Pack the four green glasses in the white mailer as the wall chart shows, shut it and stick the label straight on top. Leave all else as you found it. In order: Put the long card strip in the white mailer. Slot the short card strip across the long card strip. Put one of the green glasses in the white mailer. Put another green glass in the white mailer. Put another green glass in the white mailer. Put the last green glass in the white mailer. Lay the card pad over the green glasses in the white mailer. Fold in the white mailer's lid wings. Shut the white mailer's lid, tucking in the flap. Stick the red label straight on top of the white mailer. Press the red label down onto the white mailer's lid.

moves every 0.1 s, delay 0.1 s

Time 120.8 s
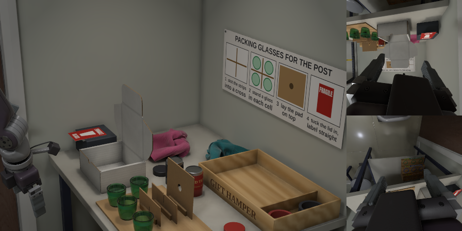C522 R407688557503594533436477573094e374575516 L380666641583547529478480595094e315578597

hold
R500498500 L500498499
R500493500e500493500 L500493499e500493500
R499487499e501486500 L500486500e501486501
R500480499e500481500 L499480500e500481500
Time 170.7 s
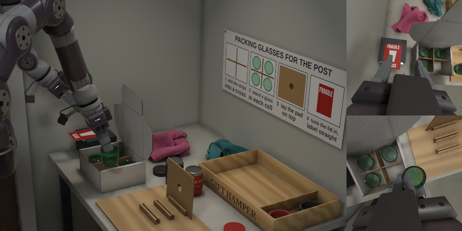C522 R448686632533594504537491408008e415574593 L420670680560575526540500408057e371561647

R494501516
R498499504501498500500
hold
hold
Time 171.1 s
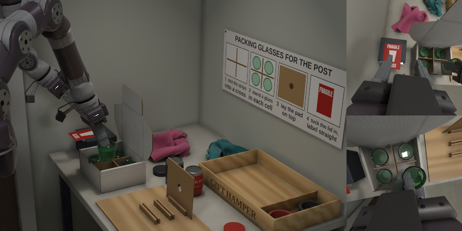C522 R445687641532595506546490412008e413577597 L420670680560575526540500408057e371561647

R500510499499500501500
R500522499
R500529499500500501500
R500532498
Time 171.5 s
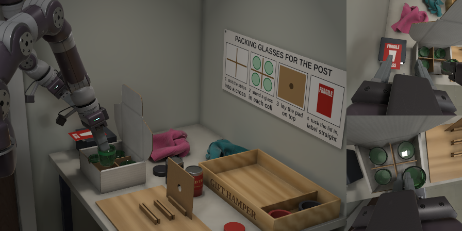C522 R445694641531595505546490412008e414584600 L420670680560575526540500408057e371561647

R500529498
R500523499
R500516499
R499510499501500500510
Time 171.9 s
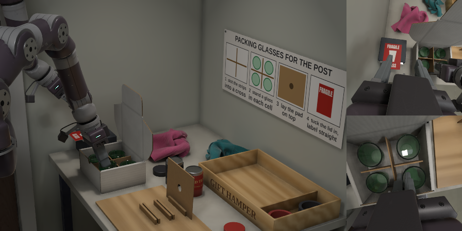C522 R445706641530595505546490412008e415593602 L420670680560575526540500408057e371561647

R499505499500500500507
R500500499500500500500
hold
R500499498
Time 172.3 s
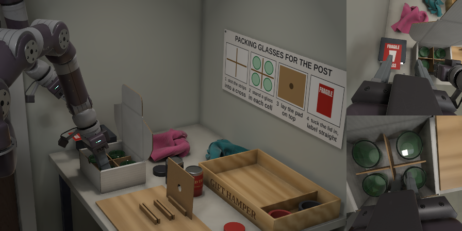C522 R445708641530595505546490412015e415595602 L420670680560575526540500408057e371561647

hold
hold
hold
R499487499
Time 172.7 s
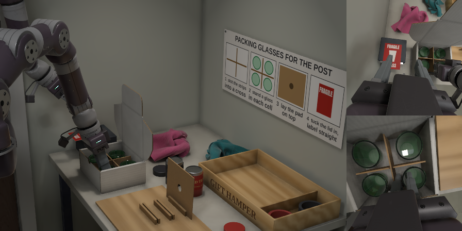C522 R445708641530595505546490412015e415595602 L420670680560575526540500408057e371561647

R499473498
R501459496501502501500
R506452490501507502500
R520459474504520507500
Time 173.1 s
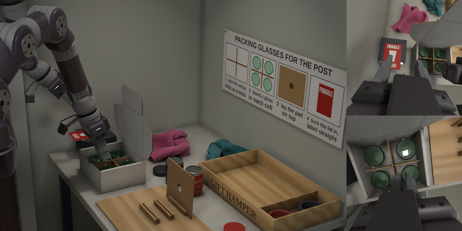C522 R446692639529596505542492410015e415581597 L420670680560575526540500408057e371561647

R533473458507533513521
R540480451508539516500
R541483450508540516500
R541484451508541516500
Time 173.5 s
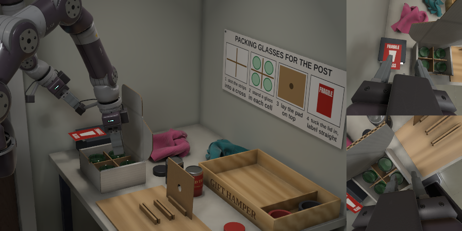C522 R460683622513599506496506400036e426571587 L420670680560575526540500408057e372561647

R542484454508540515500
R547488459507538515500
R552494465507536514500
R557499473507533513500
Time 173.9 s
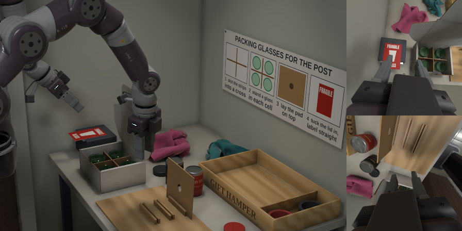C522 R483677601494598519434510426036e447570566 L420670680560575526540500408057e371561647

R555502480506528511500
R543503487504522508500
R529503492503515505500
R514501496501507501500
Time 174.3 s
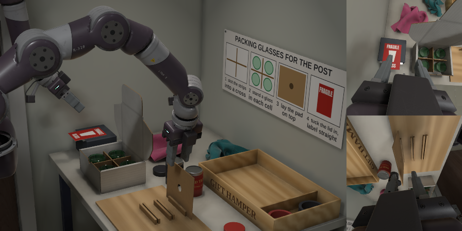C522 R501679595488595528413504451036e457579559 L421670679560575526540500408057e371561647

hold
R499499500500500499500
hold
R499501499
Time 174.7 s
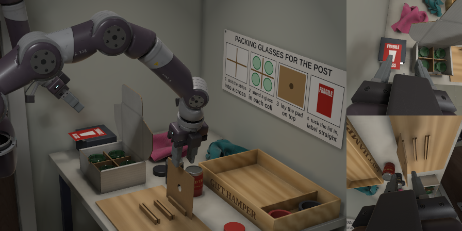C522 R503679594489595529411504455036e459581557 L420670680560575526540500408057e371561647

R497510500
R495518500
R495520500500499500500
R497518500
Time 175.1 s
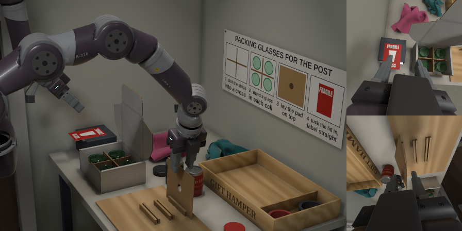C522 R502686594489595529411504454036e460585558 L420670680560575526540500408057e371561647

R498510500
hold
hold
R499498499500500500464
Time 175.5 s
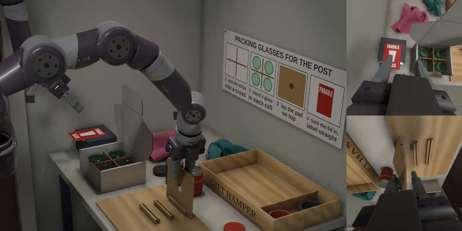C522 R502688594489595529411504454036e460587558 L420670680560575526540500408057e371561647

hold
hold
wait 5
R498500500
hold
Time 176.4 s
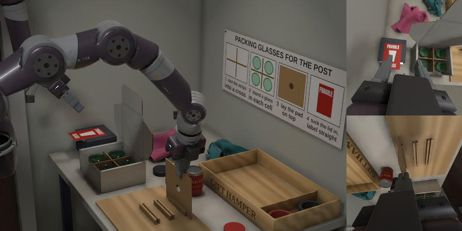C522 R502688594489595529411503454002e460587558 L420670680560575526540500408057e371561647

hold
R499488499
R496477499500500499500
R481475495498501493500
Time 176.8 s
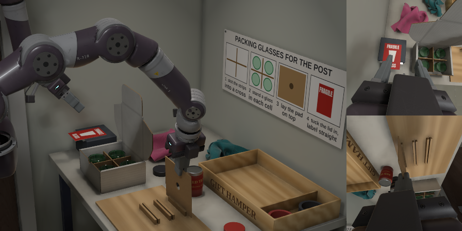C522 R501684594489595529411504454002e459583558 L421670680560575526540500408057e371561647

R464479491495501486500
R452481488493502480500
R448483488493504477500
R456488493496505476500
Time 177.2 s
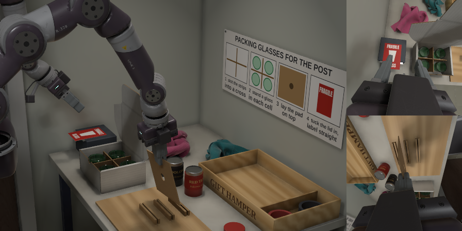C522 R483676591518596520414525456002e441561560 L420670680560575526540500408057e371561647

R466492498500505476500
R471495500502504477500
R471496507506503475500
R466498522515501471500
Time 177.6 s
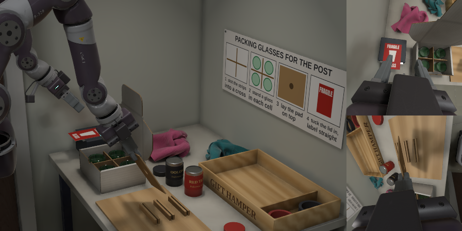C522 R469673592553582521426556463002e426559568 L420670680560575526540500408057e372561647

R462500536521496471500
R461504547522490478500
R463510553519486485500
R469514555514487491500
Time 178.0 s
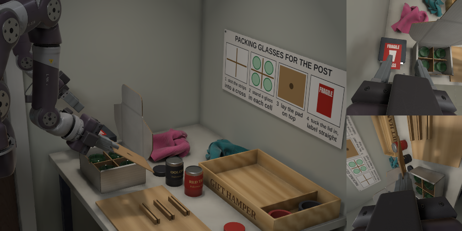C522 R453675612572550547454586478002e412578587 L420670680560575526540500408057e372561647

R473515556510488494500
R474516555508489495500
R477514548506490496500
R483510536504492497500
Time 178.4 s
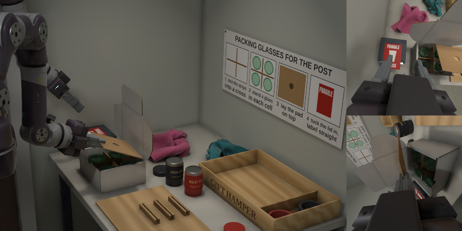C522 R443681633568538562464592483002e404589594 L420670680560575526540500408057e372561647

R490506522503495498500
R496502509
R499500501500499500500
R500500499
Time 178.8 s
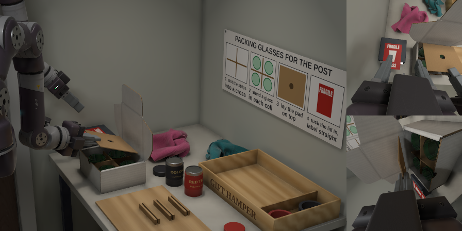C522 R439684641565535568468593483002e401595597 L420670680560575526540500408057e372561647

hold
hold
hold
R501499498
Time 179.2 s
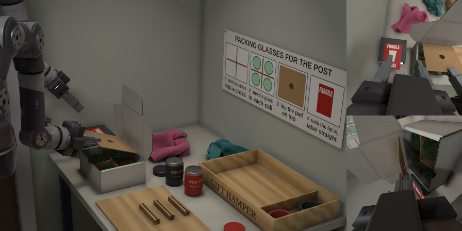C522 R439684642565535568468593483002e401595597 L420670680560575526540500408057e372561647

hold
hold
R500499499
hold
R500500499
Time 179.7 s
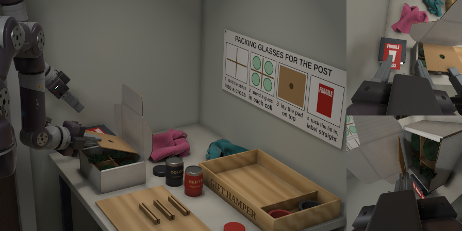C522 R440684642565535568468593483002e401595597 L420670680560575526540500408057e372561647

R500507499502500497500
R501516500504500494500
R502520500504500494500
R502519500503500496500
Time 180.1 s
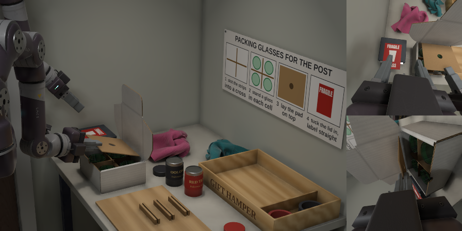C522 R440690642567528569474596487002e401605599 L420670680560575526540500408057e372561647

R501515499
R501511499501500499500
R501506499
R500501499500500501514
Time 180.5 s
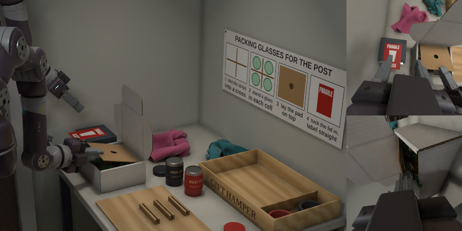C522 R441695642568525569476596489002e401613600 L420670680560575526540500408057e372561647

R500498499497500505500
R501496499495499509500
R501497499493500514500
R500501499491500517500
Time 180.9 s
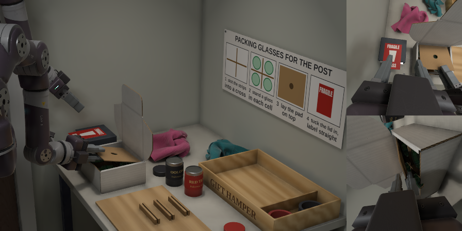C522 R441695642564535568467593484016e403607599 L420670680560575526540500408057e372561647

R500504499489500521500
R499505499487500524504
R498507499487500524500
R499509499489500520500
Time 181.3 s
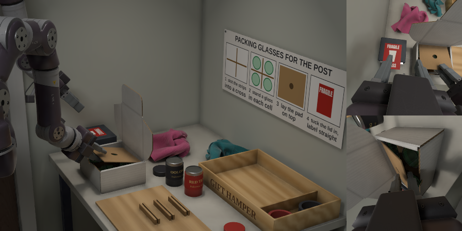C522 R441697643545568558436570468020e411591596 L420670680560575526540500408057e372561647

R499508499491500517500
R499506499494500513500
R500503498497500507497
R500501498499500503496
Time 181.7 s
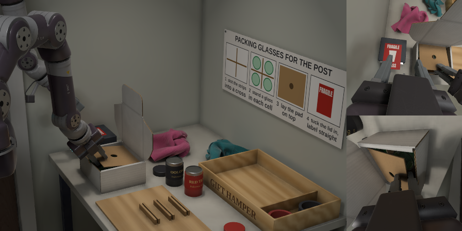C522 R441700643531580551424553462021e416588594 L420670680560575526540500408057e371561647

R500500499500500501509
R500500499500500500490
hold
hold
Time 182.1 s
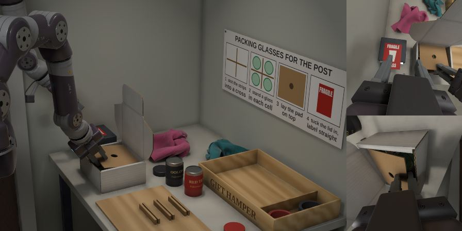C522 R441700643531580551424553462019e416588594 L420670680560575526540500408057e371561647

hold
R496495497
R493489494499500500500
R490480489498498500500
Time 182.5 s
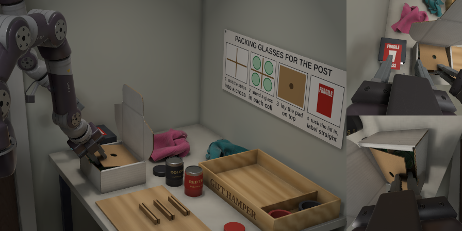C522 R440698642531580551425554462016e415585593 L420670680560575526540500408057e372561647

R491472486497495498540
R501475485493485490500
R514479486488475483500
R522482487486470479500
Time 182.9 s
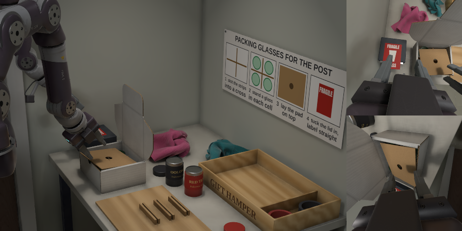C522 R441688636532581549443558441056e414575588 L420670680560575526540500408057e372561647

R524484488486468478500
R524484488486468477500
R523485488485468477500 L501499499500501500500
R525487490486469477500 L510503501500504500500
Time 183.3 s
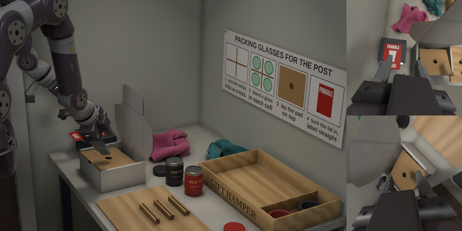C522 R451681631536580548500551414056e419569583 L421670680560575526539500408057e372561647

R529490492487470478500 L521507504500508500500
R532495495487472479500 L527510505500510500500
R534498496487472480500 L529510506500511500500
R533499496488474481500 L529510505500511500500
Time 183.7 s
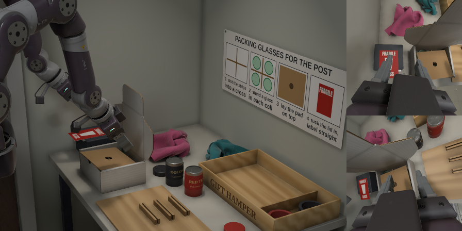C522 R463679629539578548546529416056e425569580 L430674682563576518528499404057e377565651

R530498496490476483500 L528509505500511500500
R522498497492482487500 L525508504500510500500
R515499497494488491500 L521506503500508500500
R507499498497494495500 L511503502501505500500
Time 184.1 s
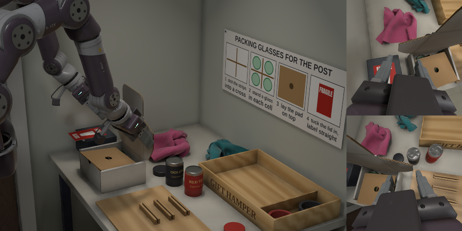C522 R476678628541577550574504433056e432571577 L442678684564576508513499401057e384571657

L503500500
hold
hold
hold
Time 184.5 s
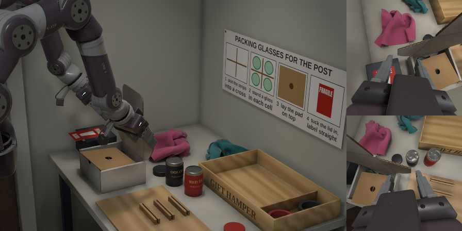C522 R477678627541576550577501436056e433571576 L444679685564576507510500400057e386573659

hold
hold
L500499498
hold
hold
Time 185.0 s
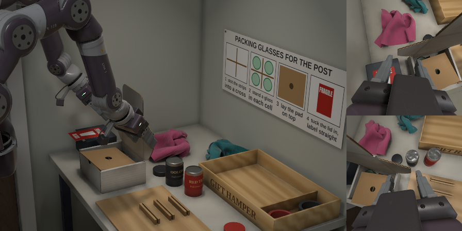C522 R477678627541576550577501436056e433571576 L444679685564576507510500400057e386573658

hold
R490501504500503500494
R479503509500506500500
R473506513499507500500
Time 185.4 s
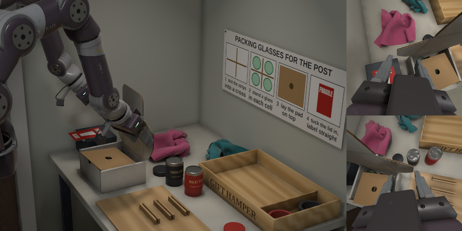C522 R472679630543576548573501432050e429572579 L445679685564576507510500400057e386573658

R472509516499508500500
R474512519499509501500
R479514520499509501500
R485516521500508500500 L500499499
